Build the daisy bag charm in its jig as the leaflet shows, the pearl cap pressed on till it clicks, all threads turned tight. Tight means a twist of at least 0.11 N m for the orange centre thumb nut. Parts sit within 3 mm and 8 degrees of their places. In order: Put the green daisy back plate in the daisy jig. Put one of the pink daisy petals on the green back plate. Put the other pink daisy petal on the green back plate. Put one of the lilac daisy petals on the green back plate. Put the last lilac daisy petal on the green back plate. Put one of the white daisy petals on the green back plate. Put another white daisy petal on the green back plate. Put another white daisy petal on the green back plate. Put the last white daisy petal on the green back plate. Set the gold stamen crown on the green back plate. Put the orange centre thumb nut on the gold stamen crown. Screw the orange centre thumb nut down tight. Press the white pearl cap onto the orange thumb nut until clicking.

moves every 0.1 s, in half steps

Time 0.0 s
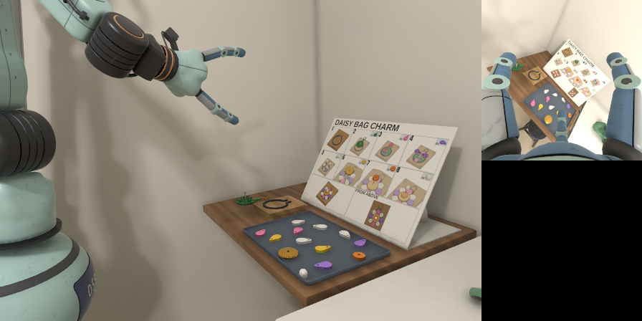C512 R490504432557529577580499440142t500418647i571541647m429541647e393427401

hold
B501498502
B505492508
B509484517
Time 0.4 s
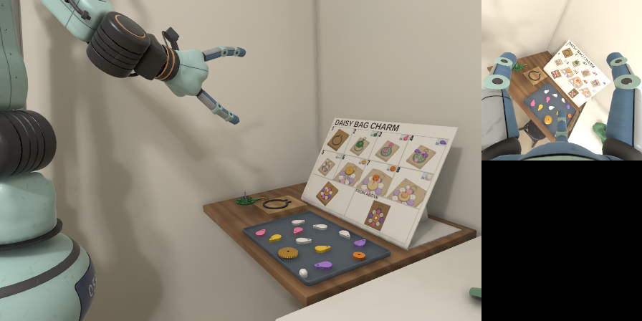C512 R490504432556529577581499442142t500418647i571541647m429541647e394427400

B513477525
B517472530
B519469533
B519469534
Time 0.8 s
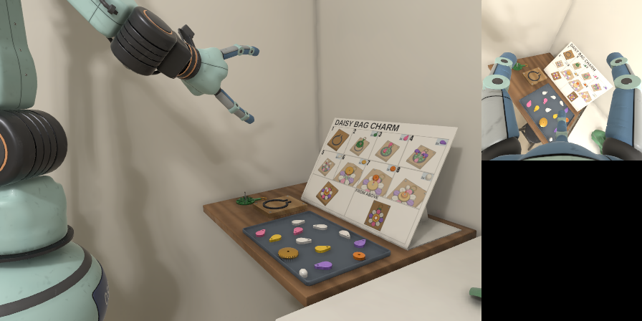C512 R498504430549529582586499449142t500418647i571541647m429541647e403427390

B518470533
B516473530
B514478524
B510484517
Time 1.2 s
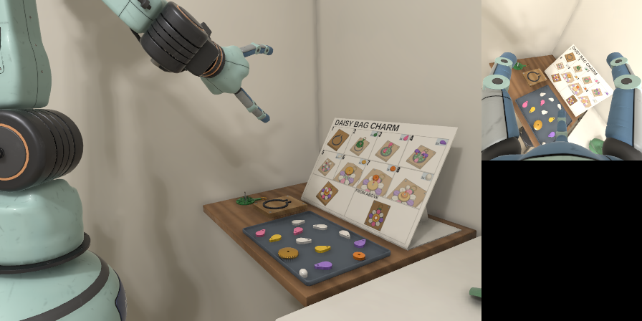C512 R505504430542529586590499457142t500418647i571541647m429541647e414427382

B505492509
hold
hold
hold
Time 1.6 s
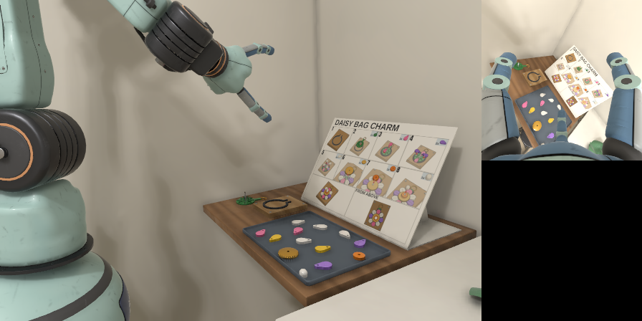C512 R505504430541529586591499458142t500418647i571541647m429541647e416427380

hold
hold
hold
R497502503497498499500t500501500i499500500m501500500
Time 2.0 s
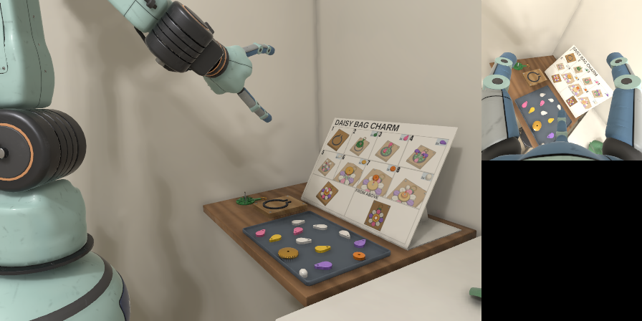C512 R505504430541529586591499458142t500418647i571541647m429541647e416427380

R492516512487494499500t500512500i490494500m510494500
R485530523475488496500
R479536529467482493500t500510499i491495499m509495499
R476538532462480489500t500507499i491495499m509495499
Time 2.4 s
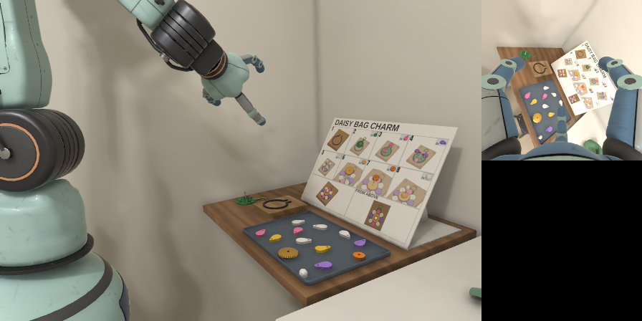C512 R501511435534544583594488468121t500431647i559534647m441534647e415427379

R478534534457476482500t500506500i490495500m510495500
R484528536457472476500t500505500i490494500m510494500
R492516541459468470500t500506500i489494500m511494500
R497506548460464466500t500507500i490494500m510494500
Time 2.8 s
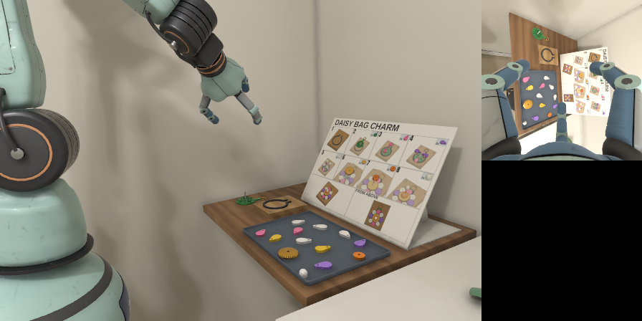C512 R498516443527563573593463497097t500439646i547527647m453527647e414427375

R502492557464460460500t500508500i490494500m510494500
R506480568469458458500t500508500i490494500m510494500
R505470581475456456500t500509500i490494500m510494500
R505464594480452456500t500509500i490494500m510494500
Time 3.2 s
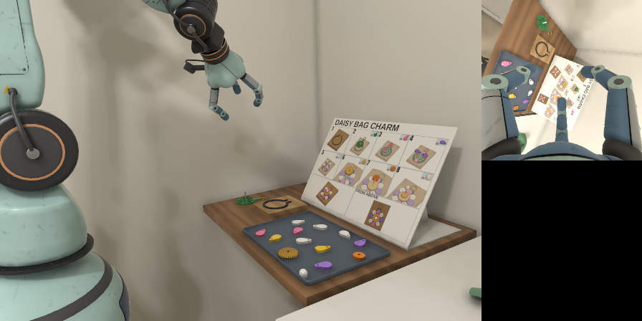C512 R499512459527569567571439535072t500449647i535520647m465520647e419427373

R499462605481448460500t500511500i490494500m510494500
R494466609482446464500t500512500i490494500m510494500
R488472611483444466500t500512500i489494500m511494500
R482478611483444470500t500512500i489494500m511494500
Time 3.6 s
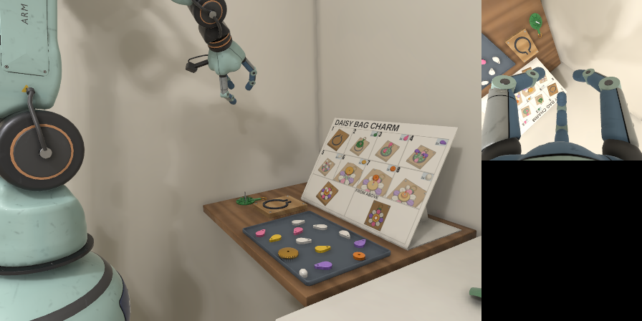C512 R497505482518572567532432566044t500464647i523514647m477514647e430428379

R479492604481446477500t500512500i491495500m509495500
R480504595478446481500t500512500i495497500m505497500
R484518583473450484500t500512500i497498500m503498500
R485528568470456488500t500503499i494497498m506497498
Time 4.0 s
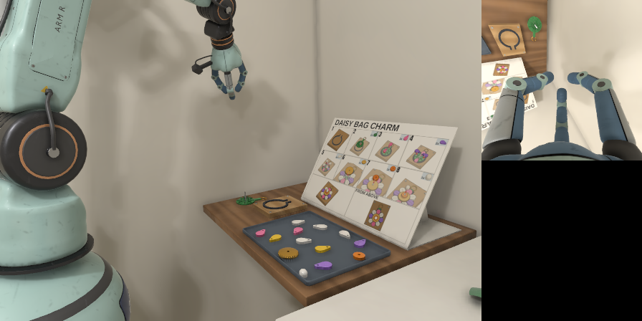C512 R492507501505582556494444583024t500478647i516510647m484510647e441432395

R490538553469460490500t500509496i484491492m516491492
R496542540467464491500t500503499i496497498m504497498
R501544525466470494500t500511497i491494495m509494495
R506544515466478495500t500499502i508505504m492505504
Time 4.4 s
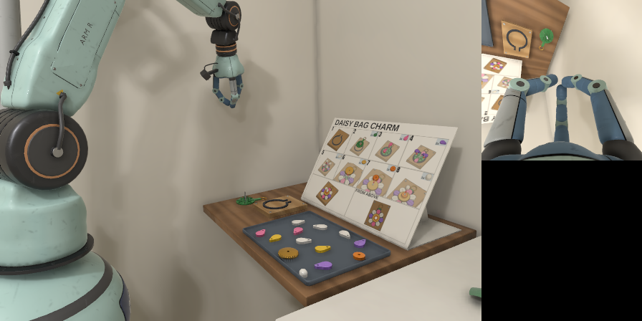C512 R491516508498594534469467589004t500486644i507504642m493504642e449440412

R507540506469482497500t500498502
R507532502476488498500i508505504m492505504
R506518498487494499500
R502504499496498500500
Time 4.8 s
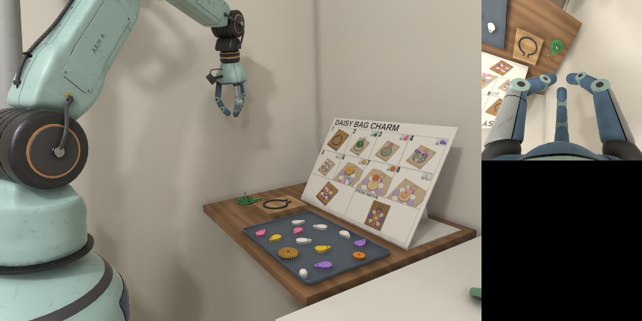C512 R492522508498598520461481590019t500482646i515509647m485509647e453447421

hold
hold
R500502500
R500508500
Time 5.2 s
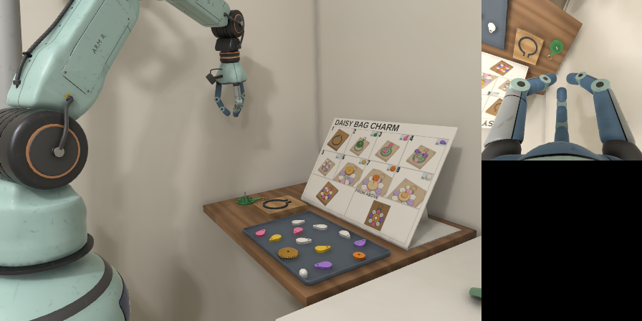C512 R492522509498598520461481590019t500482646i515509647m485509647e453447421

R498518501e500520500
R497528499e499536498
R497538497e499550498
R497538499500500500500e500550500
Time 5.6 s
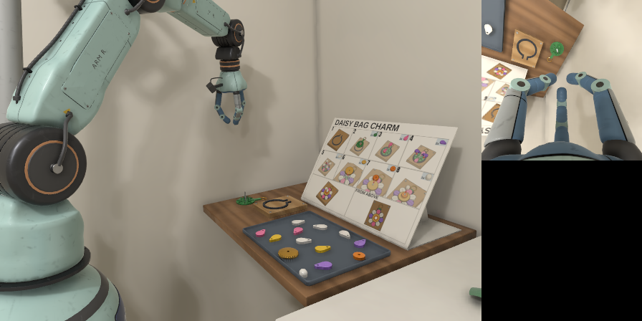C512 R492529508498598520461481590019t500482646i515509647m485509647e453453421

R501550502e501550502
R503550501e501546502
R502542499e500542500
R500538500e499542498
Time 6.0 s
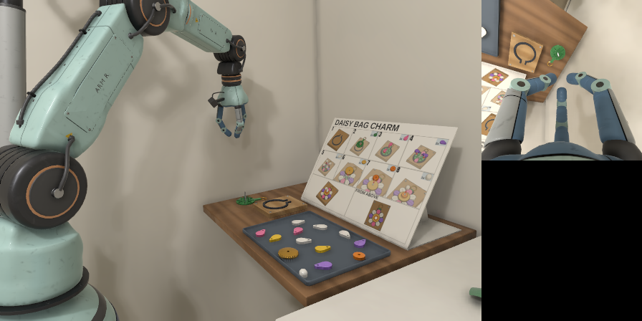C512 R492539508497598519462481590019t500482646i515509647m485509647e453463421

R500538500e500542500
R501542502e500542500
R503540501e502540499
R502542499e502540499
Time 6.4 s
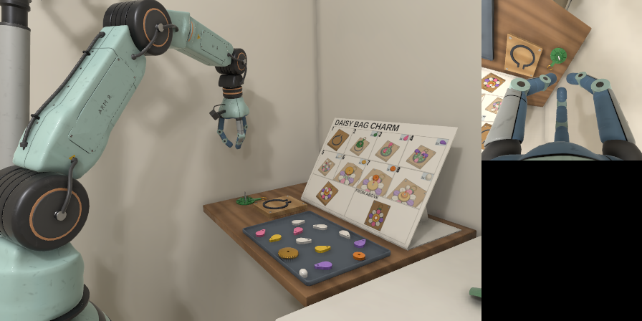C512 R492548509497598519462481590019t500482646i515509647m485509647e453473422

R500538500e501538497
R500540500e502538499
R500540500e502538499
R500542500e502540499
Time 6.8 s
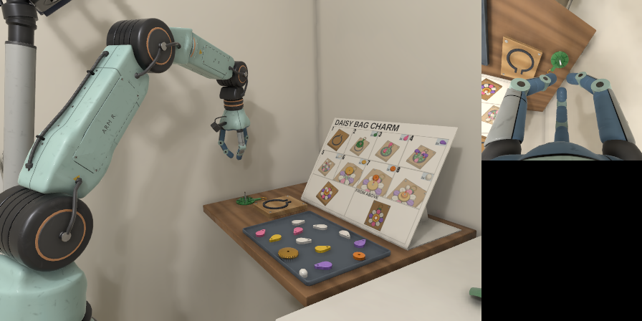C512 R492557509497598519462481590019t500482646i515509647m485509647e454481421

R501542502e504542499
R501544502e504542499
R500540500e504540499
R500540500e503540497
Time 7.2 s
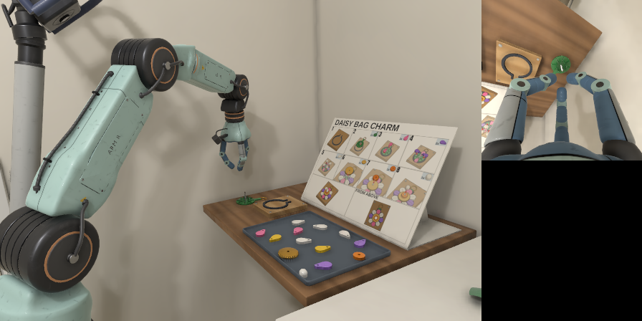C512 R492566509497598519462481590019t500482646i515509647m485509647e454490421

R502542499e506542498
R502538499e505540496
R500536500e505540496
R498526501e502536495
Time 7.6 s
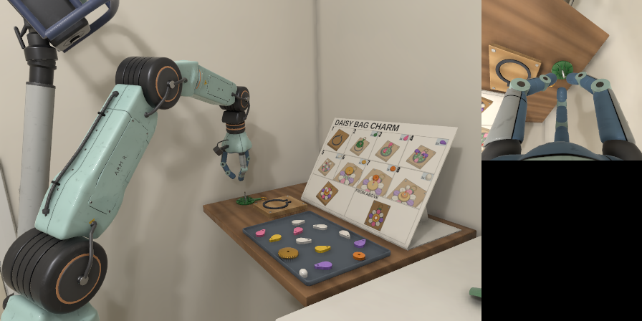C512 R492574509497598520462481590019t500482646i515509647m485509647e455499421

R498516501e500524496
Re499508498
hold
hold
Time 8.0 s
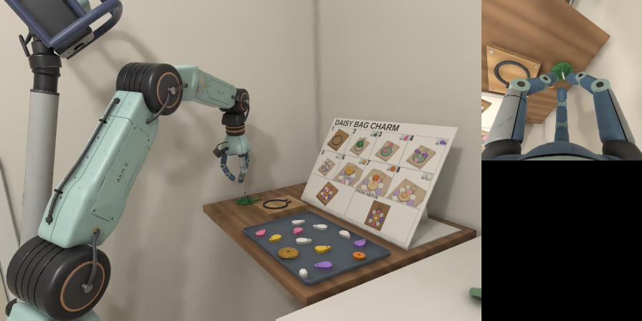C512 R492575509497598520462481590019t500482646i515509647m485509647e456502420

R500504500500500500500
hold
R501502502
R504512511
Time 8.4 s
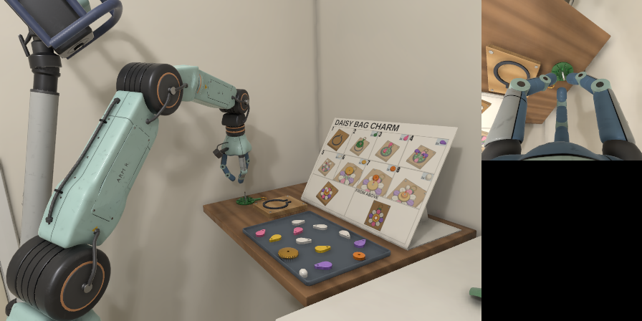C512 R492575509498598520462481590019t500482646i515509647m485509647e456502420

R511526524
R516542537
R519548544
R517540539
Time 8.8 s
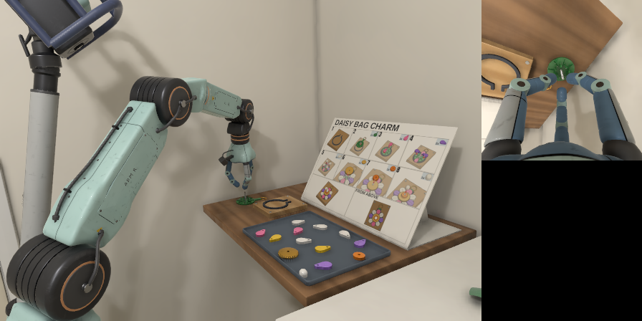C512 R495584517497598519461481590019t500482646i515509647m485509647e459508428

R512528526
R504514511
R501504504
hold
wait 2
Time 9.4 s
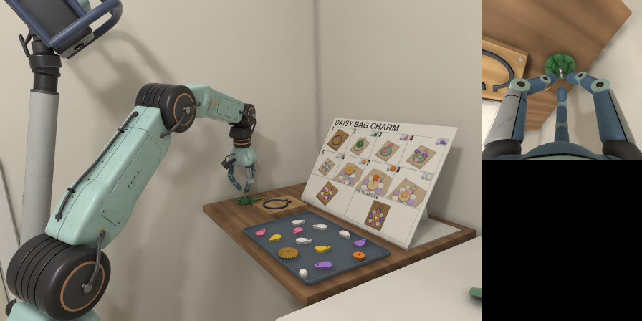C512 R496586520497598520462481590019t500482646i515509647m485509647e460512431

R500514506
R500526511
R499530509
R501528502
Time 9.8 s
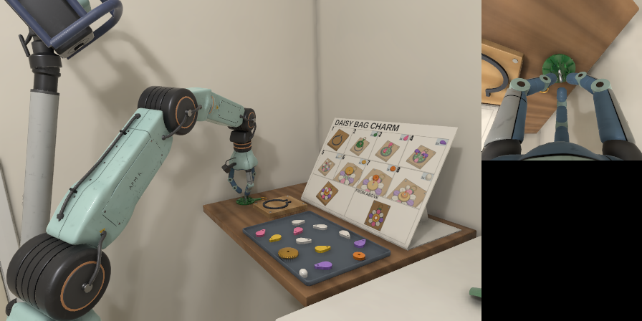C512 R496590521497598520462481590019t500482646i515509647m485509647e460514433

R500518500
R500506500
hold
Rt500504500i496497500m504497500
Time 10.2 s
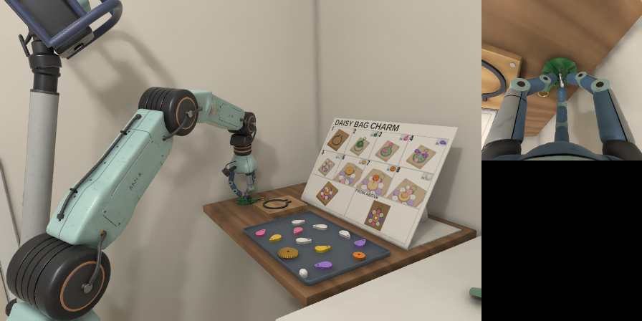C512 R496592521498598520462481590019t500482646i515509647m485509647e461514433

hold
Rt500504500i495497500m505497500
Rt500504501i495498500m505498500
Rt500504501i495498500m505498500
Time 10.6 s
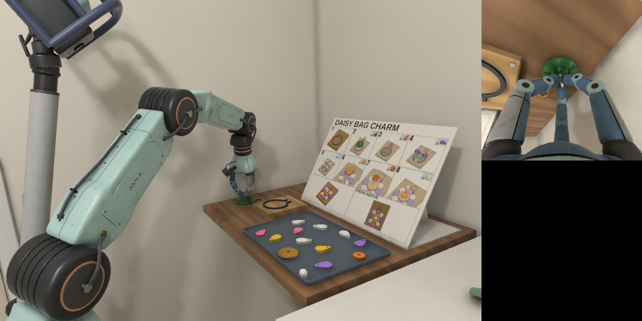C512 R496593521498598520462481590007t500488647i510506647m490506647e461514433

Rt500505500i495497500m505497500
Rt500506500i495497500m505497500
Rt500503499i498499499m502499499
Rt500504497i494497496m506497496
